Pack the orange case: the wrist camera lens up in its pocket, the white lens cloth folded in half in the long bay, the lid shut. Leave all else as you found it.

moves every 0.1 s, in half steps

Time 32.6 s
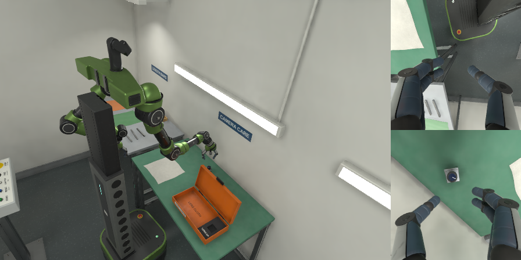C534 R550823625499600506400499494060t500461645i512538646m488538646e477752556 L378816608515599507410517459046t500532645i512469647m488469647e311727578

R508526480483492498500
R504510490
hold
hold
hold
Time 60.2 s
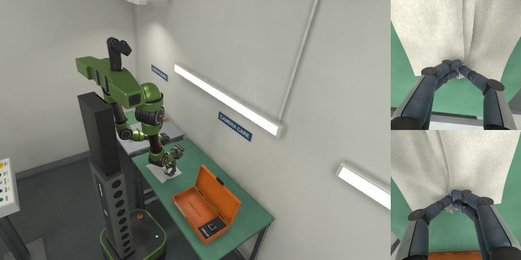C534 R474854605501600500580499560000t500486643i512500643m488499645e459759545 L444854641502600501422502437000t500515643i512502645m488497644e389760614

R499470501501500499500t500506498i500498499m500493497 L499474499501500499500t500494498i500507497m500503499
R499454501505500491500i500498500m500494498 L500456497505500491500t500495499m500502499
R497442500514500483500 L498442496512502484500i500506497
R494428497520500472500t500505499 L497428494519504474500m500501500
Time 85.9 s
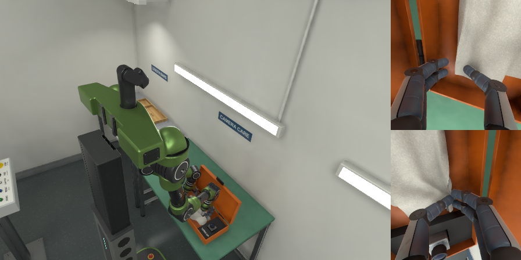C534 R548850513524595517578470555000t500487643i512500644m488499646e500758449 L520848549525595518422531445027t500523646i512478647m488478646e443757525

L474458491500500500500
L471468491499500504500
L480482493
L491492498
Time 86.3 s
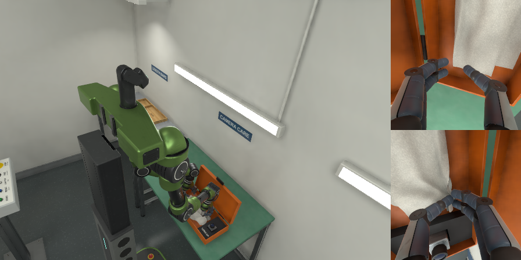C534 R548850512524595517578470555000t500487643i512500644m488499646e500758449 L516842548524595517422530445027t500523646i512478647m488478646e437758523

R500500500 L496498499500500500500
hold
hold
L498504493499508502500
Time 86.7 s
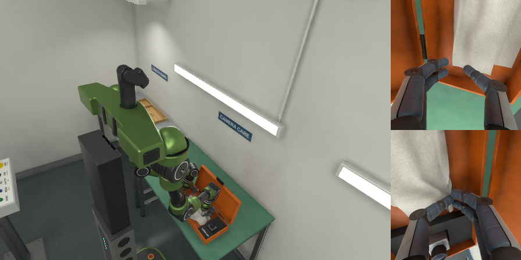C534 R548850513524595517578470555000t500487643i512500644m488499646e500758449 L515842548524595517422530445027t500523646i512478647m488478646e437758523

L499508489497518503500
L500514482496530507500
L501518477496538507500
L500520474495540509500
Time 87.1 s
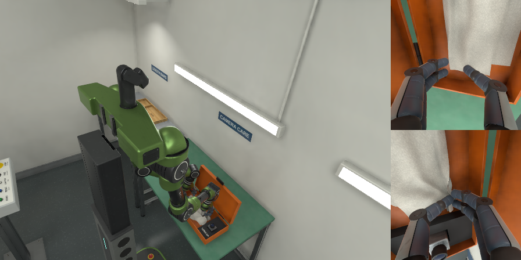C534 R548850513524595517578470555000t500487643i512500644m488499646e500758449 L515844545523596512414526456027t500523646i512478647m488478646e439758523

L501522477496536507500
L498524483498526506500
L497524487
L495518488499504502500
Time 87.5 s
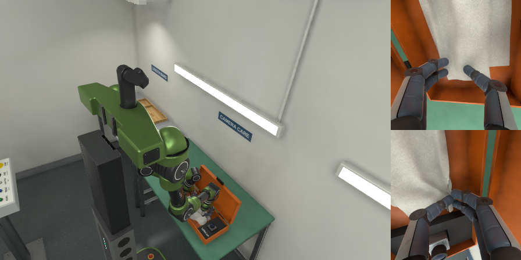C534 R548850513524595517578470555000t500487643i512500644m488499646e500758449 L516849542521597507407522471027t500523646i512478647m488478646e443757523

L491512482499494502500
L488504477500488500500
L486502473500486500500
L485500472500484500500
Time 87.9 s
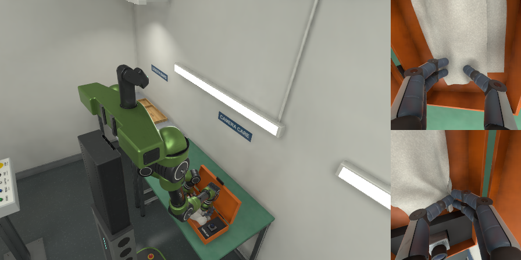C534 R548850513524595517578470555000t500487643i512500644m488499646e500758449 L514850539521598508408522467027t500522645i512478647m488478646e442757522

L485498472500484500500
L485494474500486500500t500501500
L488486480500488497500
L493472489501492496500
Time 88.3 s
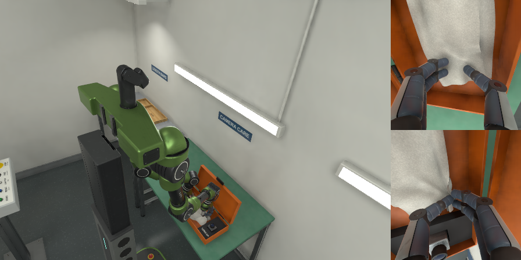C534 R548850513524595517578470555000t500487643i512500644m488499646e500758449 L512850535520598509411522459028t500523646i512478647m488478646e438758521

L497458503502494494500
L501442527504490493500
L503434547505484491500
L504436555505482491500
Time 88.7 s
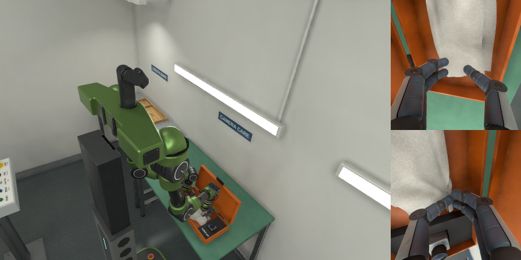C534 R548850512524595517578470555000t500487643i512500644m488499646e500758449 L512841538523597512415526455028t500523646i512478647m488478646e433759520

L503446549504484493500
L502464533503490497500
L501482514501494498500
hold
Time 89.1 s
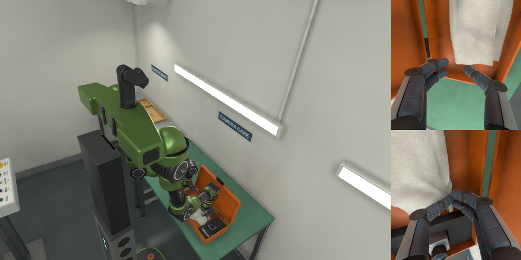C534 R548850513524595517578470555000t500487643i512500644m488499646e500758449 L513834544525596515419529449028t500523646i512478647m488478646e432759521

hold
hold
Rt500504499i500500499m500496498
Rt500498500i500509501m500507500
Rt500492502i500518503m500518501
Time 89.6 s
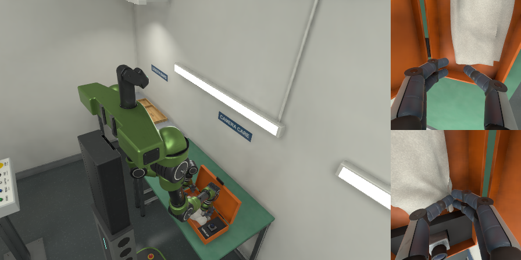C534 R548850513524595517578470555000t500487643i512502644m488500646e500758449 L513834544525596516419530449028t500523646i512478647m488478646e432759521

Rt500490502i500520503m500518501
Rm500517501
hold
hold
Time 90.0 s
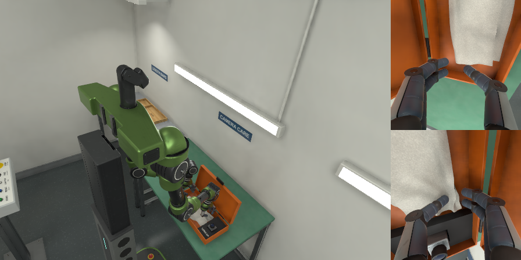C534 R548850512524596517578470555024t500478645i512519647m488519647e500758449 L513834544525596516419530449028t500523646i512478647m488478646e432759521

Ri500504500m500503500
R500490500501500498500m500503500 L493494502503498497500
R500478500503500497500i500504500m500503500 L485486506506494492500
R498460499506500492500m500503500 L474476510509492486500
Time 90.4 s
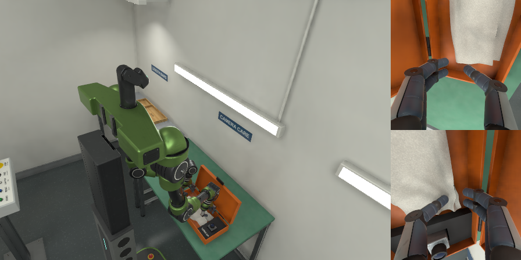C534 R548848513525595518578469555027t500477645i512522647m488522646e499758448 L512833545526595517420531448028t500523646i512478647m488478646e430760520

R493446496509500486500i500501500m500501500 L464468512513492482500
R488428495514500480500i500499500 L455462517514496480500
R483410496517500473500m500499500 L447456521515498479500
R483396504520500470500 L441454524513500482500
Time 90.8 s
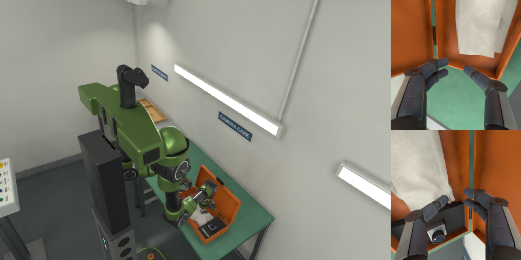C534 R547838512534591524574458552028t500477645i512523647m488523646e493760439 L506827548535590525426543448028t500523646i512478647m488478646e417761517

R486384517520500470500 L441456524510500485500
R491380529520500473500 L444458524
R495378537519500474500 L448462525504498495500
R498380543518500476500 L450462523
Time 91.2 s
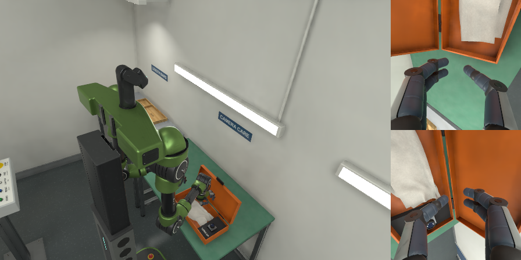C534 R545818517548581534566441546028t500477645i512522647m488522646e487761431 L496820552541586529429550450028t500523646i512478647m488478646e406760512

R500380544518500476500 L449462520
R509392546515500479500 L452464520501500498500
R521410543510500485500 L456468515
R535434545 L464474512
